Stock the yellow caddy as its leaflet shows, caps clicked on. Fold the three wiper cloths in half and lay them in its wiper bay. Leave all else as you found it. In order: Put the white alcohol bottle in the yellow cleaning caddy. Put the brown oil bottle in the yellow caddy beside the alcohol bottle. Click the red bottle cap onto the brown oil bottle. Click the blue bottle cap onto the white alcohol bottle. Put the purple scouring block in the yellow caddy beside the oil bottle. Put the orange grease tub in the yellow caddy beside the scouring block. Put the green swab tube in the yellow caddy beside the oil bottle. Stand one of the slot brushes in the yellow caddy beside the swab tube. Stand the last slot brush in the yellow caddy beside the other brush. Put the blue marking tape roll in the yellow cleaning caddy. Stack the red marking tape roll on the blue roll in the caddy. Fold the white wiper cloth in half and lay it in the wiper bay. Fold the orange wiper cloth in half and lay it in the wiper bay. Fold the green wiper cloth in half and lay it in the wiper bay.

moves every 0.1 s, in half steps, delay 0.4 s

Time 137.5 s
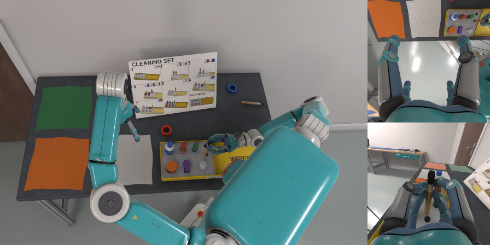C560 R557807395402501480485564575013t500489623i519500623m500516623r486500623e670776430 L470715367500600500566500575126t500573623i573500623m500427623r427500623e473694303

Ri478504488m499474483r523504485
Ri478504488m499474483r523504485
Ri478504488m499474483r523504485
R502498499i478504488m499474483r523504485
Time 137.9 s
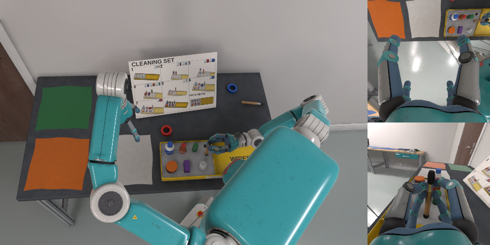C560 R558809397402501480485564575013t500489623i519500623m500516623r486500623e669775431 L470715367500600500566500575126t500573623i573500623m500427623r427500623e473694303

R504498498i478504488m499474483r523504485
Ri478504488m499474483r523504485
R502498499i478504488m499474483r523504485
Ri478504488m499474483r523504485
Ri478504488m499474483r523504485
R502498499i478504488m499474483r523504485
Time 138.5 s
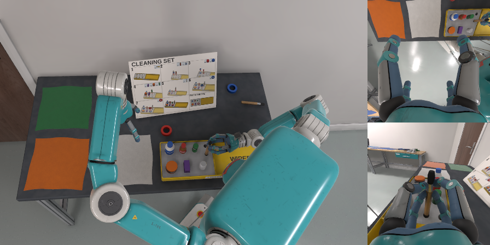C560 R558810397402501480485564575013t500489623i519500623m500516623r486500623e669775431 L470715367500600500566500575126t500573623i573500623m500427623r427500623e473694303

R502500499i478504488m499474483r523504485
R502504499i478504488m499474483r523504485
R500506500i478504488m499474483r523504485
R500508500i478504488m499474483r523504485
R499506498i478504488m499474483r523504485
R501502497i478504488m499474483r523504485
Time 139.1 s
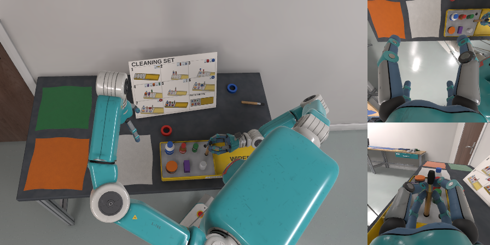C560 R558810397402501480485564575013t500489623i519500623m500516623r486500623e669775431 L470715367500600500566500575126t500573623i573500623m500427623r427500623e473694303

Ri478504488m498474483r523504485
Ri478504488m498474483r523504485
Ri478504488m498474483r523504485
Ri478504488m498474483r523504485
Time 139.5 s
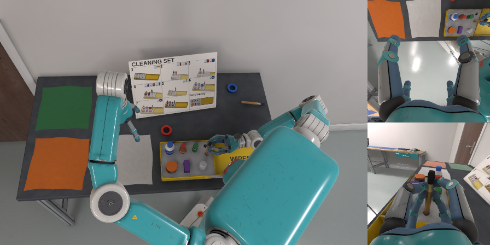C560 R558812397402501480485564575013t500489623i519500623m500516623r486500623e668776431 L470715367500600500566500575126t500573623i573500623m500427623r427500623e473694303

R500500500i478504488m498474483r523504485
R500506500i478504488m498474483r523504485
R502510499i478504488m498474483r523504485
R502510499i478504488m498474483r523504485
R500510500i478504488m498474483r523504485
R500510500i478504488m498474483r523504485
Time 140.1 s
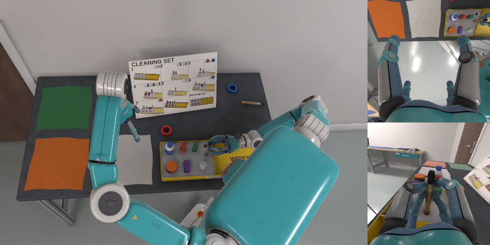C560 R558813397402501480485564575013t500489623i519500623m500516623r486500623e668776431 L470715367500600500566500575126t500573623i573500623m500427623r427500623e473694303

R502508499i478504488m498474483r523504485
R501504497i479504488m498474483r523504485
Ri479504488m498474483r523504485
Ri479504488m498474483r523504485
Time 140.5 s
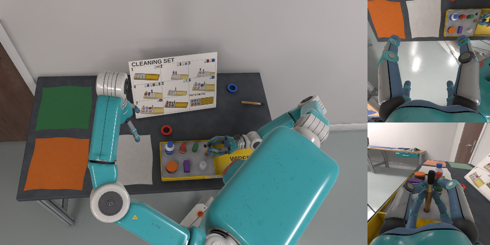C560 R558816397402501480485564575013t500489623i519500623m500516623r486500623e667777431 L470715367500600500566500575126t500573623i573500623m500427623r427500623e473694303

R500498500i478504488m498474483r523504485
Ri478504488m498474483r523504485
Rt500509495i486503494m499483491r515502492
R502498499t500502499i498501499m500497499r503501499
Rt500499500i501500500m500501500r499500500
Rt500498500i502500500m500502500r498500500
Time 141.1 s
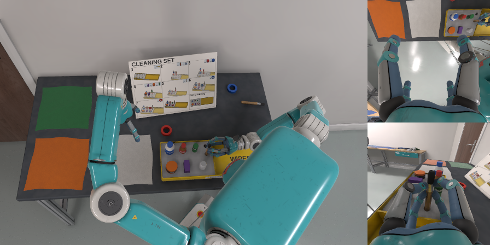C560 R558817397402501480485564575013t500489623i519500623m500516623r486500623e667778430 L470715367500600500566500575126t500573623i573500623m500427623r427500623e473694303

Rt500497499i503500499m500503499r497500499
Rt500492499i506500499m500506499r494500499
Rt500487500i509500500m500509500r491500500
Rt500490500i506500500m500507500
Rt500495500i501500500m500502500r496500500
Ri496500500m500499500r499500500
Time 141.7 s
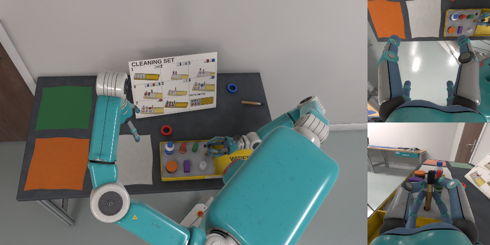C560 R558817397402501480485564575020t500486623i522500623m500519623r483500623e667778430 L470715367500600500566500575126t500573623i573500623m500427623r427500623e473694303

Rt500501501
hold
hold
hold
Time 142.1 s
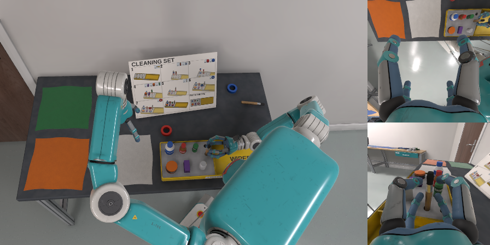C560 R558817397402501480485564575038t500475623i529500623m500526623r475500623e667778430 L470715367500600500566500575126t500573623i573500623m500427623r427500623e473694303

hold
hold
R507496501
R516494501
